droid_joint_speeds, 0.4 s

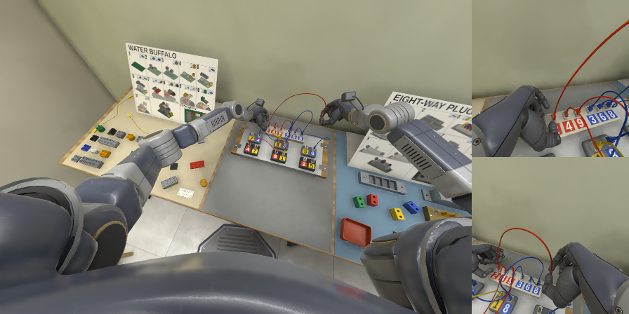R joints 71 74 -93 94 64 -41 51, 573 -279 189, 17 43 -89, 97 -25 6, 1, tips 19 34 107, 19 55 108, 6 45 63, -10 43 56, -22 42 51. L joints 3 57 -70 37 86 -30 18, 640 -99 56, -17 -64 -75, -98 18 7, 17, tips 17 -25 106, 17 -69 108, 7 -44 74, -10 -40 66, -21 -39 59. Torso joints 588. Base. Camera 100 5 670, 49 5 -87, 9 -100 0

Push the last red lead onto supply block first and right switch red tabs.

[0.00, 0.00, 0.00, 0.00, 0.00, 0.00, 0.00, 1.00, -0.003, 0.002, -0.002, 0.000, 0.000, 0.000, 0.000, 0.000, 0.000, 0.000, 0.000, 0.000, 0.000, 0.000, 0.000, 0.00, 0.13, -0.34, 0.16, -0.58, 0.04, 0.54, 0.83, 0.000, 0.000, 0.000, 0.000, 0.000, 0.000, 0.000, 0.000, 0.000, 0.000, 0.000, 0.000, 0.000, 0.000, 0.000, 0.000, 0.000, 0.000, 0.000]
